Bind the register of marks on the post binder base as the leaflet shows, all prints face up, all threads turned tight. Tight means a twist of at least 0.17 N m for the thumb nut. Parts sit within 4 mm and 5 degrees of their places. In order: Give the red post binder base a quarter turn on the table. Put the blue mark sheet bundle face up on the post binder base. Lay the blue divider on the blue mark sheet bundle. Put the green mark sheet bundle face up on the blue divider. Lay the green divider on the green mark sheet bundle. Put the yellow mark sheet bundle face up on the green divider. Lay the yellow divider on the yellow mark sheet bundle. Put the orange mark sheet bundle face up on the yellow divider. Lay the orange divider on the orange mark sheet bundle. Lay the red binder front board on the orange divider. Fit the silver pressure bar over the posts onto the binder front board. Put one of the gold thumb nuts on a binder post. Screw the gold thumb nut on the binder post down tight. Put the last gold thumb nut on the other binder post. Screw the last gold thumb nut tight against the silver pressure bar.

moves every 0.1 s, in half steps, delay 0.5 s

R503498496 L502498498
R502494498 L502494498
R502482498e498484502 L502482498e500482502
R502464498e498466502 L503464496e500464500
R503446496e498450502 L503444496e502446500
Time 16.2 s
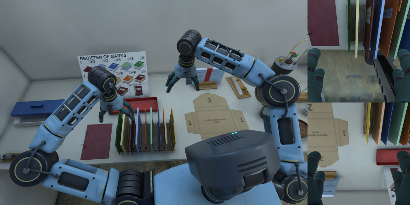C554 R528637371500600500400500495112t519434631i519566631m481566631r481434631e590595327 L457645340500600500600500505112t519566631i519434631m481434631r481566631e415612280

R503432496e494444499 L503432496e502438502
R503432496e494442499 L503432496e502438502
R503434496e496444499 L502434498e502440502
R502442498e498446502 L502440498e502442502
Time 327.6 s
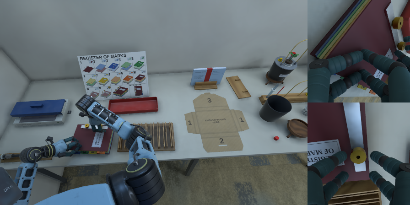C554 R421706361509600501496500600035t519474631i519525631m481525631r481475631e480662320 L389710334548573548552432552000t519510630i519498623m481496622r481508630e364680231

R482498508498350500500 Lt500481488i500520485m500522484r500471476
R481498504500348502500 Lt500487493i500512492m500514491r500479485
R478498497500348502500 Lt500493497i500504498m500507497r500486492
R479500494500348502500 Lt500499500i500495502m500499501r500495498
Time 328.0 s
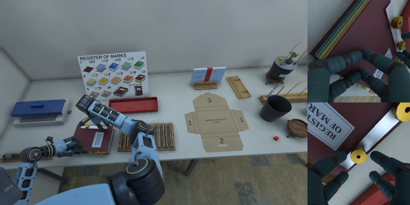C554 R419706364506600507422500563035t519474631i519525631m481525631r481475631e484658324 L389710334548573548552432552000t519507629i519499622m481498622r481505629e364680231

R480500490500350500500 Lt500505503i500487506m500491506r500503503
R484500487500350500500 Lm500491505r500502502
R487498483500350500500 Lm500492505
R490498480500350500500 Lt500492496i500502499m500503498r500488493
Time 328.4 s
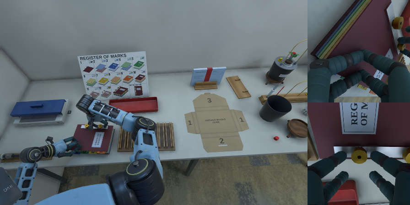C554 R416706365498600509401500483035t519474631i519525631m481525631r481475631e486655327 L389710334547574548552432552000t519508629i519500622m481498622r481506629e364680231

R494498478500348500500 Lt500479487i500518488m500520487r500471478
R501500478500348500500 Lt500470479i500530475m500530474r500462463
R504500478500350500500t500503500i500498500m500497500r500502500 Lt500477485i500524481m500526480r500468471
R506500483500384500500t500512500i500488500m500488500r500512500e502482511 Lt500484490i500516488m500518487r500475480
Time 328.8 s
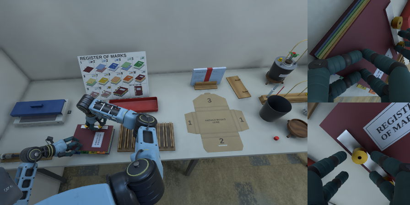C554 R413706363493600504447500415035t519474631i519525631m481525631r481475631e487651329 L390710334548573548552432551000t519512631i519497624m481496623r481509631e364680231

R504500489500428500500 Lt500490495i500508495m500510494r500482489
Rt500507498i500491498m500490498r500509498 Lt500496498i500501500m500503499r500490495
Rt500516493i500476489m500476489r500523489 Lt500502502i500491504m500494504r500499501
Rt500521489i500469483m500471483r500528484 Lt500505502i500488505m500491505r500502502
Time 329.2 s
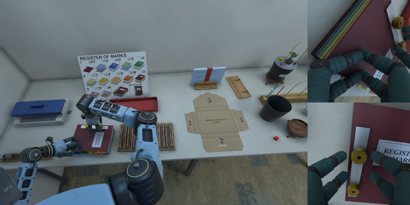C554 R412706359492600498529500404034t519475631i519525631m481525631r481475631e487649331 L389710334548573548552432552000t519507628i519500622m481498622r481505629e364680231

R500498500500502500500t500522489i500469482r500525485 Lt500504502i500488505
R499498504500534500500i500469482m500481488r500519488 Lt500501501i500491504m500494504r500499500
R496498509500580500500i500468481m500480487r500520487 Lt500486493i500510494m500511494r500480487
R497498516500620500500t500522489i500467481 Lt500473482i500525481m500525480r500466470
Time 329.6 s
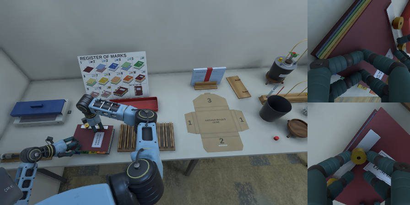C554 R413706358493600495557500418017t519483631i519517631m481511629r481489629e487647332 L389710334547573548552432552000t519509629i519499623m481497622r481507630e364680231

R498498520500642500500r500521487 Lt500473480i500528476m500528475r500465465
R502498521500648500500 Lt500481487i500520485m500521483r500472476
R506498522500650500500 Lt500487493i500512492m500514491r500479485
R510498519500652500500 Lt500493497i500504498m500506498r500486493
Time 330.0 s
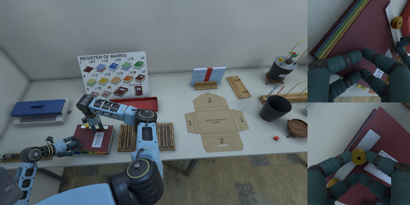C554 R413706359493600496544500410016t519484630i519516630m481505626r481494626e487648331 L389710334548573548552432551000t519510630i519498623m481497623r481507630e364680231

R515498517502652500500 Lt500499500i500495502m500498502r500494498
R518498512502652500500 Lt500505503i500487506m500491506r500502503
R521498508500652500500 Lr500502502
R522498504500652500500
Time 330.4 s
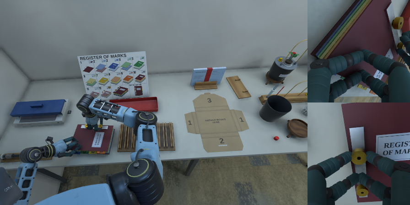C554 R412706362492600502466499406016t519485630i519516630m481505626r481495626e487651330 L389710334547573548552432552000t519508628i519500622m481498621r481506628e364680231

R522498501500650498500e488514489 Lt500492496i500502499m500503499r500488494
R521498496500650498500 Lt500478487i500518488m500519487r500472479
R520498492500650500500 Lt500470479i500530475m500529473r500463463
R519498488500652500500 Lt500477485i500524481m500524479r500468471
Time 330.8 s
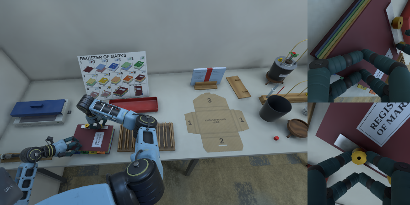C554 R415706365496600508407499464016t519485630i519516630m481505626r481495626e486654328 L390710334548573548552432551000t519512631i519497624m481496623r481509631e364680231

R515498485500652500500 Lt500483490i500516488m500517487r500475480
R512498482500652500500 Lt500489495i500508495m500510495r500482489
R508498479500652500500 Lt500496499i500500499m500502500r500490496
R504498478500652500500 Lt500502501i500491504m500494504r500499501
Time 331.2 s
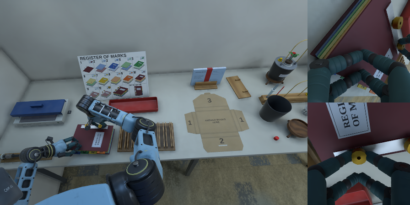C554 R419706364504600508411500546016t519485630i519516630m481505626r481495626e485657326 L389710334548573548552432552000t519507629i519500622m481498622r481505629e364680231

R500498480500652500500i500466480 Lt500504502i500487505m500491505r500502502
R494498480500652500500 Lt500504502
R490498481500650500500e469520471 Lt500501501i500491504m500494504r500498500
R487498483500650500500 Lt500486492i500510494m500511493r500480487
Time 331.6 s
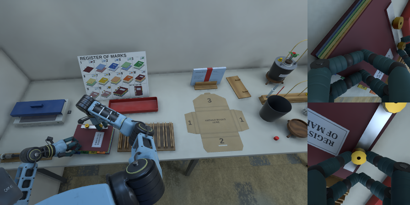C554 R421706362508600502476500597016t519484630i519516630m481505626r481495626e482662322 L389710334548573549552432552000t519508629i519500622m481498622r481506629e364680231

R484498487500652500500 Lt500474482i500525481m500525480r500466470
R482498490500652500500 Lt500473480i500528476m500528475r500465465
R480498496500652500500t500520490i500469482m500481488r500519488 Lt500481488i500519485m500521484r500472476
R480498500500652500500t500509497i500485494m500491496r500509496 Lt500487493i500511492m500514491r500479485
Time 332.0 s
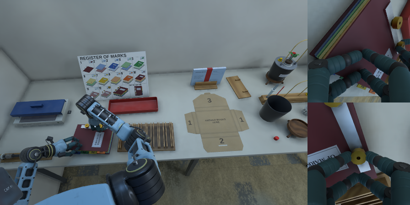C554 R420706358507600495557500582015t519484630i519516630m481505626r481495626e477666316 L390710334548573548552432551000t519512631i519497624m481496623r481509631e364680231

R481498504500650500500t500499500i500501500m500501500r500499500 Lt500493497i500503498m500506497r500486492
R485498503500618500500t500498500i500503500m500503500r500497500 Lt500499500i500495502m500498502r500495498
R491500502500572498500t501496500i500504500m500504500r500496500 Lt500505503i500487506m500491506r500503503
Rt501492500i500508500m500512502r500489502
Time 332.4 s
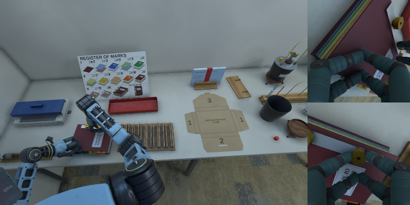C554 R417706356501600491599500511016t518484630i519516630m481505626r481495626e471669310 L389710334548573548552432552000t519507628i519500622m481498621r481505628e364680231

Rt501491500i500508500m500514503r500487503
Rt500495500i500505500m500514503r500487503 Lt500492496i500502499m500503499r500488494
Rt500499500r500491502 Lt500478487i500518488m500520487r500470478
Rm500506501r500494501 Lt500470479i500530475m500531474r500461463
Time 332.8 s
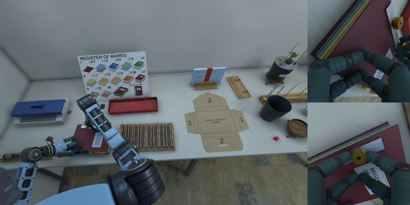C554 R414706357495600492583500445023t518481631i519519631m481508627r481492627e465670305 L389710334548573548552432551000t519510630i519499622m481497622r481507629e364680231

Rr500496501 Lt500476484i500525480m500527478r500466469
Rm500502501 Lt500482489i500517487m500519485r500473478
Lt500488494i500509494m500512492r500481487
Lt500494498i500501499m500504498r500488494
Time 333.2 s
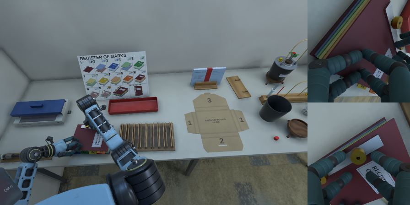C554 R414706357496600493581499441036t519473631i519526631m481522630r481479630e465670305 L389710334548573548552432551000t519508629i519499623m481497623r481506629e364680231

R502498498500490502500 Lt500501501i500493503m500496503r500497499
R507498495500450502500 Lt500505502i500487505m500491505r500502502
R513500495500406500500 Lt500504502
R519500496500372500500 Lr500501501
R523500499500358500500 Lt500487493i500508495m500510494r500481488
R522500501500354500500e543486540 Lt500474484i500524483m500525482r500466472
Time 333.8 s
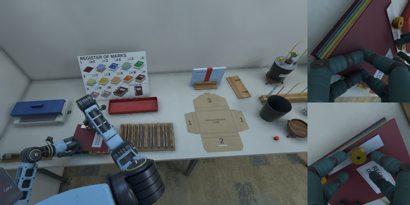C554 R414706357496600493581499441035t519474631i519526631m481525631r481475631e465670305 L389710334547573549552432552000t519509629i519500622m481498622r481506629e364680231

R522500504500354500500 Lt500472480i500529476m500530474r500463464
R521500508498354500500 Lt500480487i500520485m500523483r500470475
R520498514498354500500 Lt500486492i500512492m500515490r500478484
R517500518498352500500 Lt500492496i500504497m500507496r500485491
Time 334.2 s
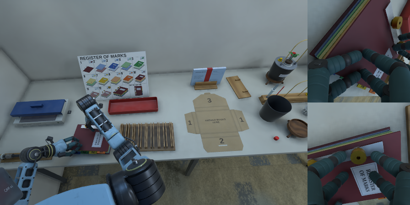C554 R416706356499600492599500488035t519474631i519526631m481525631r481475631e469669309 L390710334548573548552432551000t519513631i519497623m481496623r481509631e364680231

R512500519498352502500 Lt500499500i500496502m500499501r500494497
R506500520498354502500 Lt500505503i500487506m500491505r500503502
R502500521498354500500
R498498520500354500500
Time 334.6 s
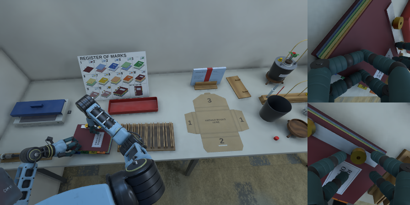C554 R419706357506600494576499565035t519474631i519526631m481525631r481475631e476667315 L389710334547573549552432552000t519508628i519500622m481498622r481505629e364680231

R494500519500352500500 Lt500493497i500500501m500502500r500490495
R488498518500352502500 Lt500480488i500517489m500517488r500473480
R485500515500354500500e519470526 Lt500470479i500529475m500529474r500463464
R483500513500354500500 Lt500476483i500525479m500525478r500468470
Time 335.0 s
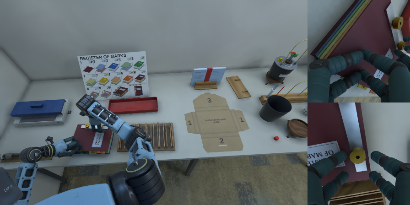C554 R421706361509600500503500600035t519474631i519526631m481525631r481475631e480663320 L389710334548573548552432551000t519511630i519498623m481497623r481508630e364680231

R482500508500354500500 Lt500483490i500517488m500518487r500475480
R481500502498352500500 Lt500489494i500509494m500511494r500482488
R480498498498352500500 Lt500495498i500501499m500503499r500489495
R481498494500352500500 Lt500501502i500492504m500495504r500498501
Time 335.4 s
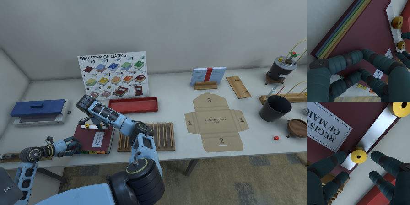C554 R420706364506600506428500570035t519474631i519526631m481525631r481475631e484659324 L389710334548573548552432552000t519508629i519500623m481498622r481505629e364680231

R482498490500354500500 Lt500504503i500487506m500491506r500502503
R484498487500354502500 Lt500504502i500488505
R487500483500354500500
R490500481500352500500 Lt500487493i500508495m500510495r500481488
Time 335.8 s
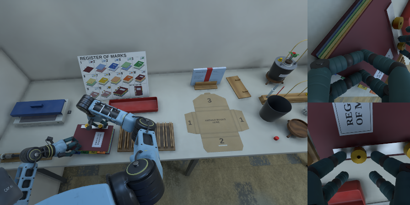C554 R417706365500600509400500495035t519474631i519526631m481525631r481475631e486654327 L389710334547573549552432552000t519508629i519500622m481498621r481506628e364680231

R494500480500352500500 Lt500474483i500523482m500525481r500465471
R498500479500352500500 Lt500472479i500529475m500530474r500462463
R502500480500364500500 Lt500480487i500520484m500523482r500470474
R503500484500404500500 Lt500487492i500513491m500515489r500477483
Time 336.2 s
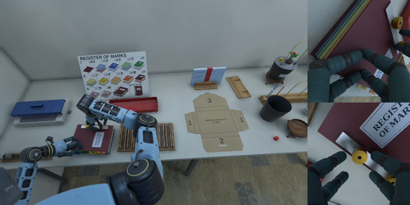C554 R413706364493600505436500423035t519474631i519526631m481525631r481475631e487652329 L389710334548573549552432551000t519512631i519497624m481496623r481509631e364680231

R504498493500448500500 Lt500493497i500504498m500507496r500485491
R501498496 Lt500499500i500496502m500499501r500494497
Lt500505503i500487506m500491505r500503502
hold
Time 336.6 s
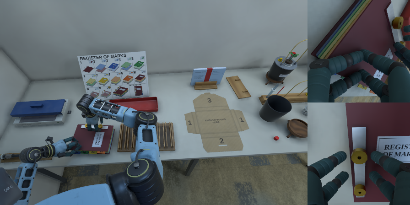C554 R412706360492600499514500401035t519474631i519526631m481525631r481475631e487649331 L389710334548573548552432552000t519507628i519500622m481498622r481505629e364680231

hold
Lt500500501i500491504
Lt500495499i500496503m500498503r500494498
Lt500482491i500513494m500516493r500475485
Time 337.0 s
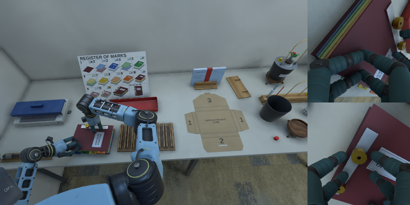C554 R413706359493600496544500410035t519474631i519526631m481525631r481475631e487648331 L389710334548573549552432552000t519509629i519499622m481497622r481507629e364680231

Lt500472481i500527480m500528479r500463468
Rt500503500i500497500m500496500r500503500 Lt500474481i500528477m500529476r500463465
Rt500511500i500489500m500488500r500511500 Lt500480487i500520485m500522484r500469475
Ri500489500 Lt500486492i500512492m500514491r500477484
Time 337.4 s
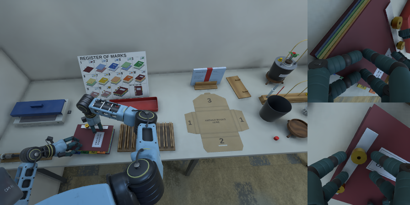C554 R413706359493600496544500410035t519474631i519526631m481525631r481475631e487648331 L389710334548573548552432551000t519512631i519497624m481496623r481509631e364680231

Rt500502500i500497500m500496499r500503500 Lt500492496i500504497m500506496r500485491
Rt500510496i500483493m500482492r500517493 Lt500499499i500495502m500497501r500495497
Rt500522489i500466481m500468481r500532482 Lt500504502i500488505m500490504r500502501
R502500500500502500500t500530482i500456468m500460469r500541469 Li500488505
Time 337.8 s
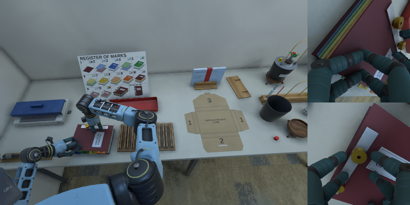C554 R413706359493600496544500410029t519478631i519523631m481522631r481478631e487648331 L389710334548573548552432552000t519507629i519500623m481499623r481506630e364680231

R501500506500538500500t500529483i500458469m500470476r500531476 Lr500501501
R500500512500586500500t500529484i500458470m500470477 L502512498t500491496i500504499m500505498r500487493
R500498518500626500500t500528485r500530477 L502514498t500478487i500520487m500520486r500471478
R504498521500648500500m500471478 L502514498t500471479i500529475m500528474r500463463
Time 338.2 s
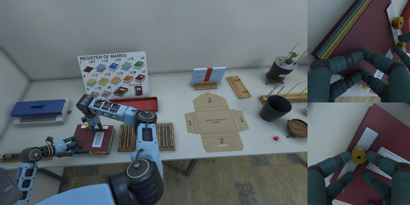C554 R413706359493600496544500410017t519484630i519517630m481505626r481494627e487648331 L389710334548573548552432552000t519510630i519498623m481497623r481507630e364680231

R508498520500654502500e499512494 Lt500478485i500523482m500523481r500469472
R512500519500656500500t501527485i500458471r500529478 L504512499t500484490i500515489m500516488r500476481
R515500515502658500500 Lt500490495i500507495m500509495r500483490
R518500512500658500500 Lt500496498i500498500m500501500r500491496
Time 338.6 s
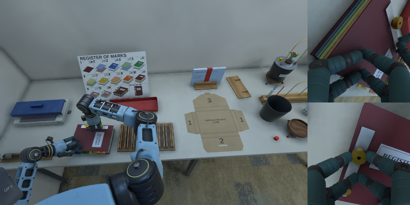C554 R412706360492600499510500401015t518485629i519516630m481504626r481494626e487650330 L389710334548573549552432552000t519508629i519500623m481498622r481506629e364680231

R521498508500658500500 Lt500502502i500489505m500493505r500499502
R522500504500658500500 Lt500504503i500486506m500490506r500502503
R523498499500658498500 Li500487505m500491506r500501502
R522500494500658498500 Lt500499499i500491503m500495503r500496498
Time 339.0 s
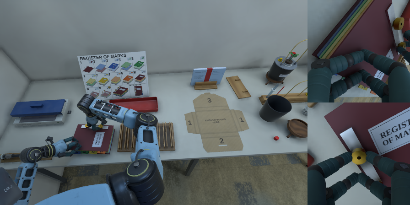C554 R414706364494600505431499428015t519485629i519516630m481504626r481494626e487652329 L389710334547574549552432552000t519508629i519501622m481499621r481506628e364680231

R519500490500656498500 Lt500484491i500509494m500511494r500478485
R517500485500654500500 Lt500473481i500524481m500524480r500465468
R511500486500630500500 Lt500474481i500525479m500526477r500465466
R506498489500598500500 Lt500481488i500518487m500519485r500472477
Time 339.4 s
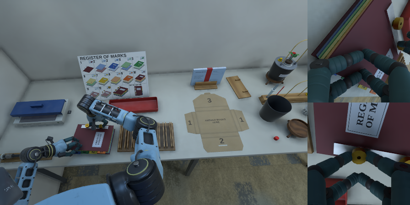C554 R417706365500600508400499507016t519485629i519516630m481504626r481494626e486656327 L389710334548573548552432551000t519512632i519499623m481497622r481509631e364680231

R504498493500558498500 Lt500487493i500510493m500512492r500479486
R506500499500530498500 Lt500493497i500502499m500505498r500487493
Rt499526486i500461472m500472479r500529479 Lt500499501i500493503m500497503r500495499
Lt500504503i500486506m500490506r500502502
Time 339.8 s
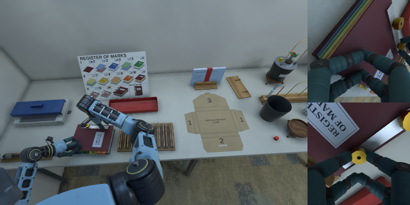C554 R421706363506600505439500579016t518484629i519516630m481504626r481494626e483660323 L389710334548574548552432552000t519508628i519501621m481499621r481505628e364680231

Li500486506
hold
Rt500525487i500462473m500473480r500528480 Lt500489494i500502498m500505498r500484491
Lt500476485i500518487m500519486r500469476
